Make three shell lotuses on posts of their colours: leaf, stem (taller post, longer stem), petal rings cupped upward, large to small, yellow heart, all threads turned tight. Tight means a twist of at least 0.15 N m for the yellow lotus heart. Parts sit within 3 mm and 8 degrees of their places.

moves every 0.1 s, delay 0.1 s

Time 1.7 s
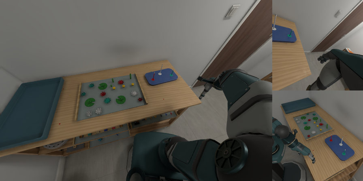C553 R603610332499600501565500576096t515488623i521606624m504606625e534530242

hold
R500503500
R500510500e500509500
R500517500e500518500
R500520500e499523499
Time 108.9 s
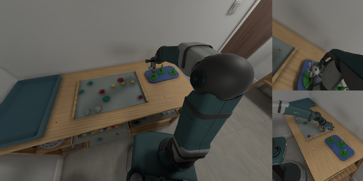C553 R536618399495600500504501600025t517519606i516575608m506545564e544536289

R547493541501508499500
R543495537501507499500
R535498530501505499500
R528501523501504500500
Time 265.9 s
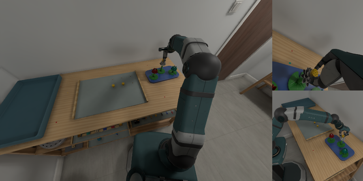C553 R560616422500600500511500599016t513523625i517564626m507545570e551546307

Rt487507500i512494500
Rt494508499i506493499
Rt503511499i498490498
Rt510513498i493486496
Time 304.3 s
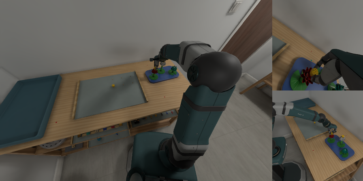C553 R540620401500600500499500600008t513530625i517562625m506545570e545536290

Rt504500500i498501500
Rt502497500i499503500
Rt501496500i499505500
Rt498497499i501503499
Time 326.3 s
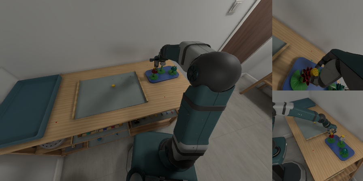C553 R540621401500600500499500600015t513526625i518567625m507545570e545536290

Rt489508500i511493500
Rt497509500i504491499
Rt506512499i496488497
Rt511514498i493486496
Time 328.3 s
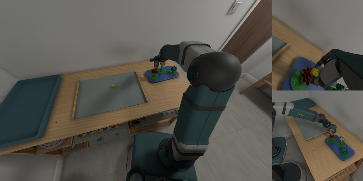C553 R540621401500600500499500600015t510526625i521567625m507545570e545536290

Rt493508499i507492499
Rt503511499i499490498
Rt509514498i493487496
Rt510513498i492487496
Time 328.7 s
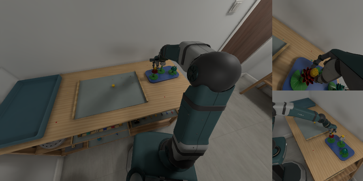C553 R540621401500600500500500600000t503536625i529558625m506545570e545536290

Rt511508499i494490497
Rt512508499i495490496
R501501500t512509498i495490496
Rt512510497i495489495
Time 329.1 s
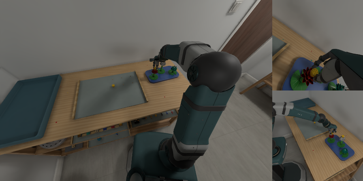C553 R540621401500600500499500600003t505534625i526559626m506545570e544536290

Rt512511496i494488495
Ri495488495
Rt511514495i495487495
hold
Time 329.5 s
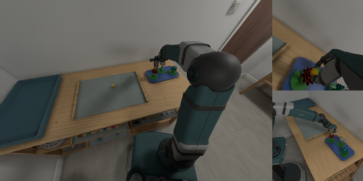C553 R540621401500600500499500600008t512530625i518562625m506545570e545536290

Rt508516495
Rt503498500i499503500
Rt501496500i499505500
Rt499496500i500505500
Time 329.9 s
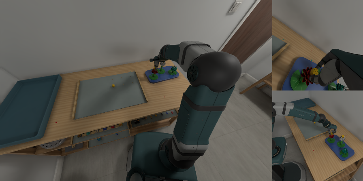C553 R540621401500600500499500600012t516528625i515565625m507545570e545536290

Rt493498500i505502500
Rt487502500i511498500
Rt485506500i514494500
Rt490508499i510492499
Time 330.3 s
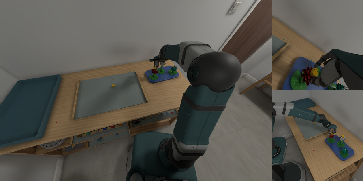C553 R540621401500600500500500600012t504528625i526565625m506545570e545536290

Rt499510499i502491499
Rt507513498i495488497
Rt511514498i493486496
Rt512508499i494490496
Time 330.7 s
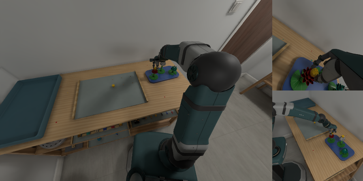C553 R540621401500600500500500600000t503537624i528558625m506545570e545536290

hold
Rt512508498i494490495
Rt512509497i494489495
Rt512510496i494489495
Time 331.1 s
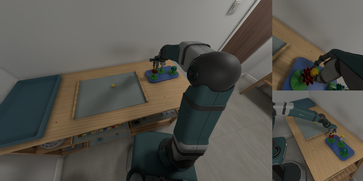C553 R540621401500600500499500600003t505534625i525560625m506545570e545536290

Rt512512496i494488495
Rt511513496i495487495
Rt511514496
Rt509515495
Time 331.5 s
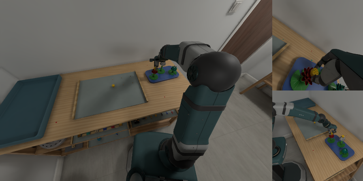C553 R540621401500600500499500600009t513530625i516562625m507545570e545536290

Rt504499499i499501500
Rt502496499i499504500
Rt501496500i499505500
Rt496498500i503503500
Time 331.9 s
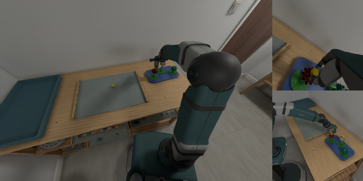C553 R540621401500600500499500600013t516527624i515565625m507545570e545536290

Rt489501500i509500500
Rt485505500i513495500
Rt487507500i512493500
Rt495509500i505492499
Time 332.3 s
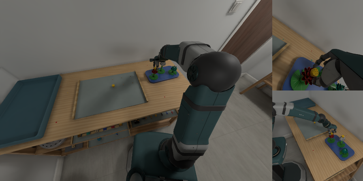C553 R540621401500600500500500600011t503528625i526564625m506545570e545536290

Rt505511500i498489498
Rt510514498i493487496
Rt512508499
hold
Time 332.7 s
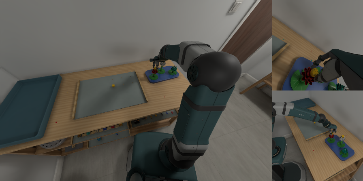C553 R540621401500600500500500600000t503536625i528558625m506545570e545536290

Rt512508498i495490496
Ri494490496
Rt512510497i494489495
Rt512511496i494489495
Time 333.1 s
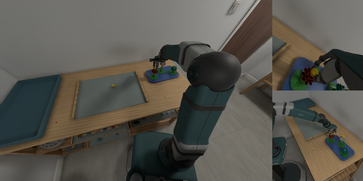C553 R540621401500600500499500600005t507533625i524561625m506545570e545536290

Rt512513496i495488495
Rt511514495i495487495
hold
Rt504500499i497501500
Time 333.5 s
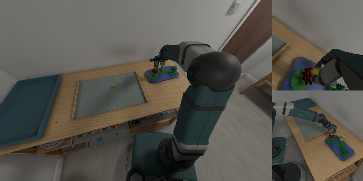C553 R540621401500600500499500600009t513530625i516562625m506545570e545536290

Rt502498499i499503500
Rt502496500i499505500
Rt499497500i501504500
Rt492499500i507501500
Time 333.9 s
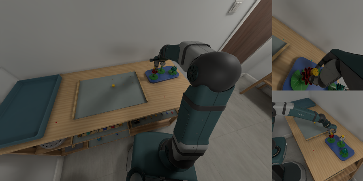C553 R540621401500600500499500600015t516526624i515567625m507545570e545536290

Rt486503500i512497500
Rt485507500i513493500
Rt491508500i508493500
Rt501510499i501491498
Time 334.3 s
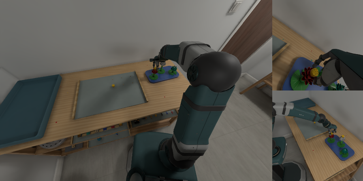C553 R540621401500600500500500600007t500531625i529561625m506545570e545536290

Rt509513499i495487497
Rt511513498i493486496
Rt512508499i494490496
Ri494490496
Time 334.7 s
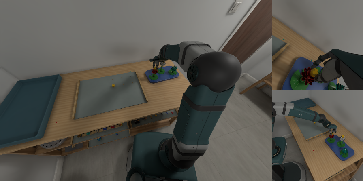C553 R540621401500600500500500600001t503536625i528558625m506545570e545536290

Rt512508498i494490495
Rt512510497i494489495
Rt512511496i494489495
Rt512512496i494488495
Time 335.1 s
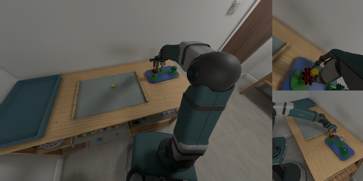C553 R540621401500600500499500600005t507533625i524561625m506545570e545536290

Rt512513495i495487495
hold
hold
Rt503499500i499502500
